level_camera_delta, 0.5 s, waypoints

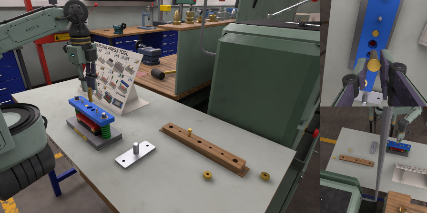R -256 281 679, 0 100 0, 48 0 87, 18. Base. Camera 485, 1 47 88, 100 -2 0

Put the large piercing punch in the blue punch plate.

R490523502500499501482
